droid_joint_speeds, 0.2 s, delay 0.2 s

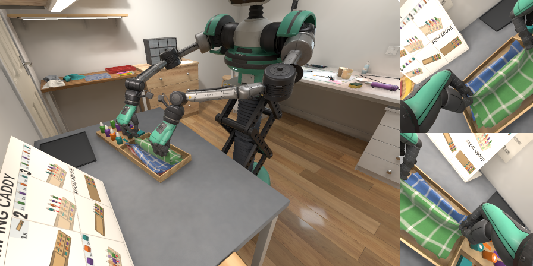R joints 67 34 -73 67 62 -55 21, 623 -175 71, -15 1 -99, 96 24 -15, 0, tips 15 42 123, 25 45 124, 4 47 123, -10 43 56, -22 42 51. L joints 72 19 -83 69 49 -62 57, 600 30 74, -14 -5 -99, -99 3 14, 0, tips 15 -34 125, 23 -48 125, 6 -46 125, -11 -43 56, -22 -42 51. Torso joints 298. Base. Camera 882 557 512, -57 -63 -52, -74 68 -2

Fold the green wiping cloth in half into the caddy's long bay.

[0.04, -0.19, 0.01, -0.33, 0.09, -0.03, -0.18, 1.00, 0.000, 0.000, 0.000, 0.000, 0.000, 0.000, 0.000, 0.000, 0.000, 0.000, 0.000, 0.000, 0.000, 0.000, 0.000, 0.01, -0.12, 0.04, -0.29, 0.12, 0.05, -0.20, 1.00, 0.000, 0.000, 0.000, 0.000, 0.000, 0.000, 0.000, 0.000, 0.000, 0.000, 0.000, 0.000, 0.000, 0.000, 0.000, 0.000, 0.000, 0.000, 0.00]
